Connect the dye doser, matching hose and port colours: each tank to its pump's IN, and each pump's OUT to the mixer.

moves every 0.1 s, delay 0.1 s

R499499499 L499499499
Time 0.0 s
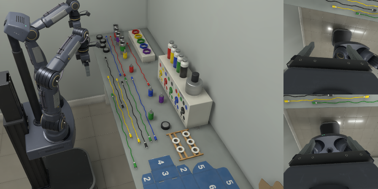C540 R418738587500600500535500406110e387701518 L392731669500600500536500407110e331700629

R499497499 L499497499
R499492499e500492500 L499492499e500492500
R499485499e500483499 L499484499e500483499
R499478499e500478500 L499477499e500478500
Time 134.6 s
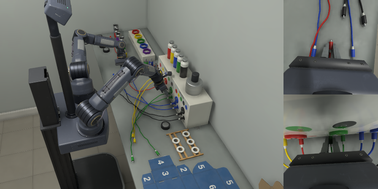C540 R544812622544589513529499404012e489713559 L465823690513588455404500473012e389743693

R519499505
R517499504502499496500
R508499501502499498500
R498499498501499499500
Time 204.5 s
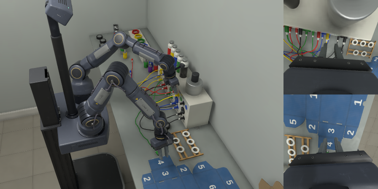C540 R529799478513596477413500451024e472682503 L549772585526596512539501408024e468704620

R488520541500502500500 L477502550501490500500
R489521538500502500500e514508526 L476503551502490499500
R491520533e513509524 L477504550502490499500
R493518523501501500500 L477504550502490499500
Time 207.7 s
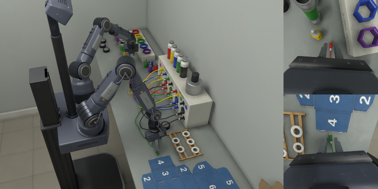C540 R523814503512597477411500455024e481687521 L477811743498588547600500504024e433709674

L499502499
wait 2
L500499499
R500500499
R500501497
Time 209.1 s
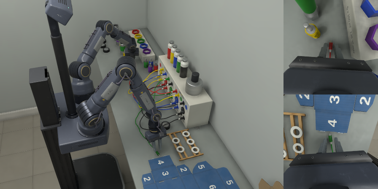C540 R523814502512597477411500455024e481688520 L478821744498588547600500505024e437716676

L499509499e504508503
L499505499e504505501
Le502503501
hold
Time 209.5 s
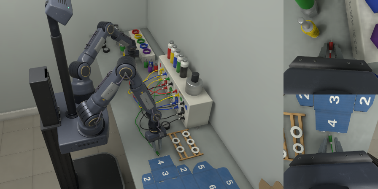C540 R523815502512597477411500455024e481688520 L478823744498588547600500505024e438717677

L499500499500499500477
hold
hold
hold
hold
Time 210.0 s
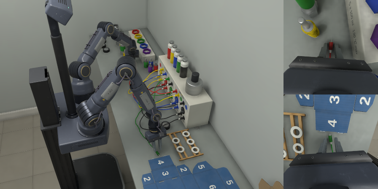C540 R523815502512597477411500455024e481688520 L478823744497588547600500506023e438717677

hold
hold
hold
L503491494500504500500
L507480487500509500500
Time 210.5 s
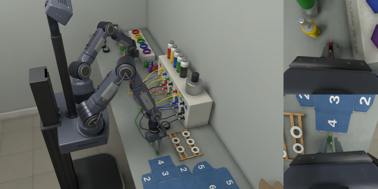C540 R523815502512597477411500455024e481688520 L478823743497588547600500505013e438717677

L511469480501513500500
L513464474500516500500
L515463471500517500500
L516464470500518500500
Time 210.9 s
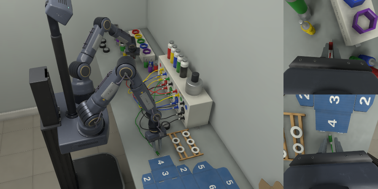C540 R523814502512597477411500455024e481688520 L483810735507588547599500485013e434707672

L517467468500518500500e482479489
L517469467500518500500e482482490
L517472465500518500500e485483490
L517474463499518500500e487485490
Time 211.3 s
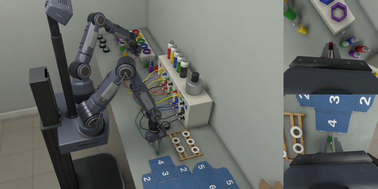C540 R523814502512597477411500455024e481688520 L492795719521588543590500456013e425695665

L518477460499518500500e490488490
L519481459500517500500e492491491
L520484458500517500500
L520487456500518500500
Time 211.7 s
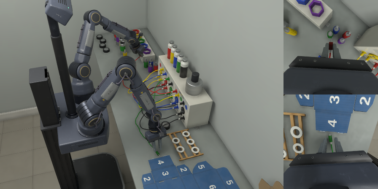C540 R523815502512597477411500455024e481688520 L499788704530588537577500437013e421691662

L520490455500518500500
L520493454500518500500
L521494455500518500500
L520495457499517500500
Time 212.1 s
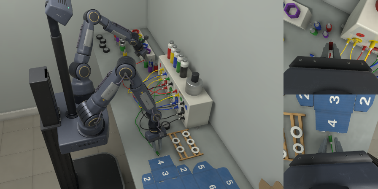C540 R523815502512597477411500455024e481688520 L508784685538588528558501418013e421689659

L521498460499517500500
L521502467500517500500
L521508481500514500500
L518512495500510499500
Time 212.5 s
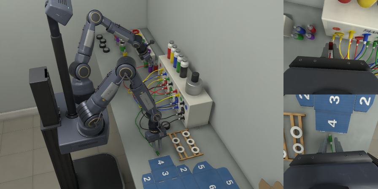C540 R523815502512597477411500455024e481688520 L518784670543588517536501407013e425690659

L514509502500505499500e511514512
L510504503e509511509
L505500502500500500500e505505504
Le503502501
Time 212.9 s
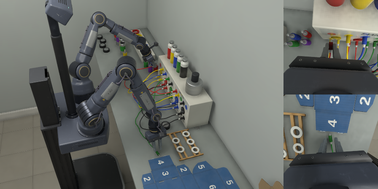C540 R523814502512597477411500455024e481688520 L524788671545588514529501404013e429695663

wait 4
L499499499
hold
hold
hold
R500506500500498500500 L504498501
R501513501500495500500 L509498502499501501500
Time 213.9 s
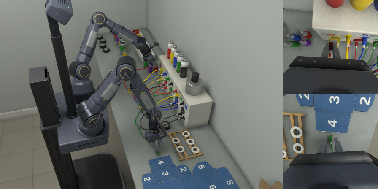C540 R523815502512597477411500455024e481688521 L524788671545588514529500404013e430696663

R501517501500495500500 L512499503499501500500
R500516500 L512499503500500499500
R499513499 L511499503501500498500
R499511499500500500476 L513499503
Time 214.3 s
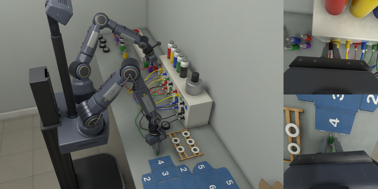C540 R523822502513597478414500450024e488693523 L528787672544589513529500404013e433698665

R500507500 L516499504501500497500
L520499505501500495500
L520499505
L517499504
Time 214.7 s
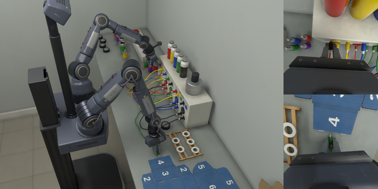C540 R523824502513597478414500450013e489694524 L529787672544589513529500404013e435700665

L505499501501500498500
L497499498500500499500
L496499497
hold
